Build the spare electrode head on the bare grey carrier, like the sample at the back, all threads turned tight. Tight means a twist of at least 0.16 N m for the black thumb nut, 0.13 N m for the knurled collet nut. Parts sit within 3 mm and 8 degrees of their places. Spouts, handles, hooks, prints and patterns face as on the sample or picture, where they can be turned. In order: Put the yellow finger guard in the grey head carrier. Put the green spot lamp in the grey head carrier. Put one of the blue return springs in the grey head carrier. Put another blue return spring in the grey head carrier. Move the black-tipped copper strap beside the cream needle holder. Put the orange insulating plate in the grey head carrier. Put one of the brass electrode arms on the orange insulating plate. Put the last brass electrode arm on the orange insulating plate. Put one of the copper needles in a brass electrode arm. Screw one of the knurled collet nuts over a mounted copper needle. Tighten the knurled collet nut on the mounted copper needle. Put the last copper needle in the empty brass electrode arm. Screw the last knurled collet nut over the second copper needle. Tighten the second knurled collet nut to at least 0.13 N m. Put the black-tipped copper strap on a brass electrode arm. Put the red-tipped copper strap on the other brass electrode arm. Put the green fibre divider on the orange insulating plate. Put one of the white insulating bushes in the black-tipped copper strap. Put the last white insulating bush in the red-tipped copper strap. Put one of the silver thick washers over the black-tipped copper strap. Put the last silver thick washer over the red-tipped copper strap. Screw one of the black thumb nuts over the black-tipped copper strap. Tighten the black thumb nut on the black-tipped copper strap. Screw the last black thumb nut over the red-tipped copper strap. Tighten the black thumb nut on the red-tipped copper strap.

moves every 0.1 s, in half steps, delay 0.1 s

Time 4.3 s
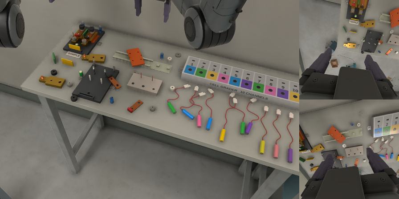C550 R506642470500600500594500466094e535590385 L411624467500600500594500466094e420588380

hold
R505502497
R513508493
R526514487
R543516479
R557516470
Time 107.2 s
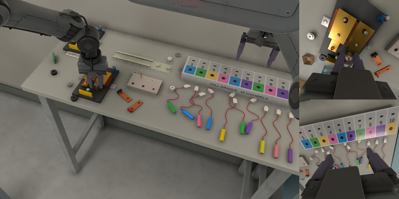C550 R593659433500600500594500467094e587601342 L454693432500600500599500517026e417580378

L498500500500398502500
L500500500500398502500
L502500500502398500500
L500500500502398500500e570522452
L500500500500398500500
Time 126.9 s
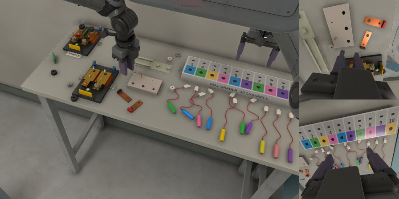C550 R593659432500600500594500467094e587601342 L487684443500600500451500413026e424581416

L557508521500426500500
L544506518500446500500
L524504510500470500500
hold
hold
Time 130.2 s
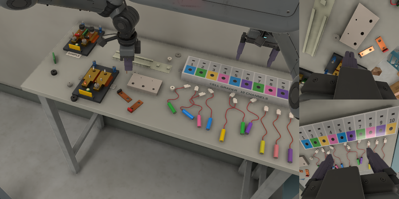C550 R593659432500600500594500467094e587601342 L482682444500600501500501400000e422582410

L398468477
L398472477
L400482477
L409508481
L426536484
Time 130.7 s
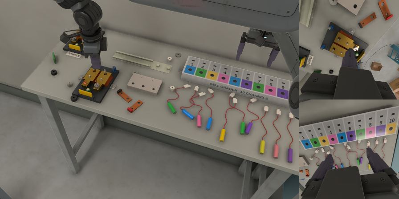C550 R593659433500600500594500467094e587601342 L453675438500600500500500400001e402560407

L455548488
L480542494
L496524499
L498508500
hold
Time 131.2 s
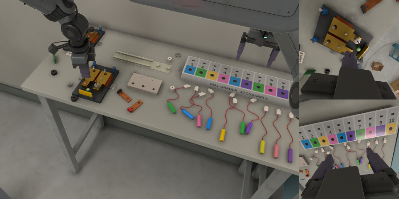C550 R593659432500600500594500467094e587601342 L445685436500600500500500400001e401560405

hold
L502506498498500500500
L500512498
L500510500498500500500
hold
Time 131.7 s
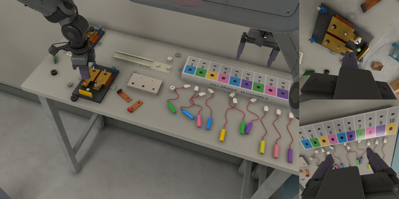C550 R593659432500600500594500467094e587601342 L445686436500600499500499400001e401561405

hold
hold
L500508500502500502500
L500514500
L500510500
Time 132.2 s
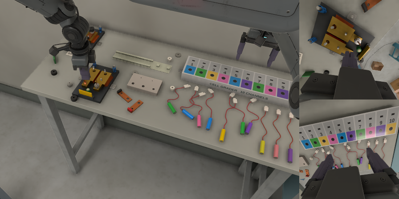C550 R593659433500600500594500467094e587601342 L445688436499600500500500400001e402562404

hold
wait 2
L502500500500500500528
hold
hold
L500500500
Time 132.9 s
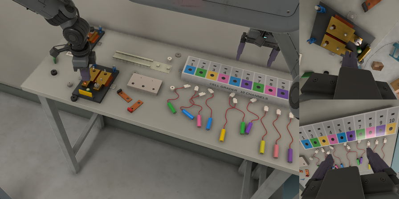C550 R593659432500600500594500467094e587601342 L445688436499600500500500400003e403563404

hold
hold
hold
hold
L500492500
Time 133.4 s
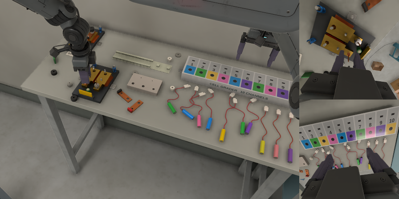C550 R593659432500600500594500467094e587601342 L445688436499600500500500400029e403563404

L500476500
L498470500500482500500
L494474501500452500500
L490480502500428500500
L484486503500416500500
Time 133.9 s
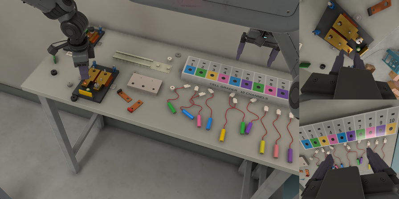C550 R593659432500600500594500467094e587601342 L444682436500600500525500403029e400559404

L480490504500410500500
L480494504500408500500
L480498504500408500500
L478500504500410500500
L478502504500410500500
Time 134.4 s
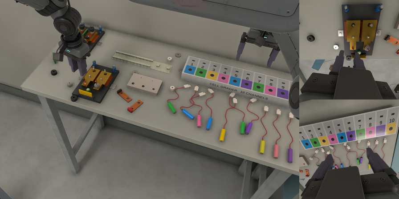C550 R593659432500600500594500467094e587601342 L438680437500600499593500464029e399560396

L479504506502410500500
L480506504500410500500e510518467
L480506504500408500500e514522467
L482508503500408500500e519528464
L482514503500410500500e525532462
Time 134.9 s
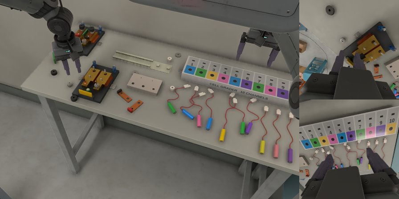C550 R593659432500600500594500467094e587601342 L432682438500600500587500549029e403566386

L484516503500410500500e530534464
L486516503500410502500
L488516502500410502500
L489518504500410500500
L489518504502410500500e558548464
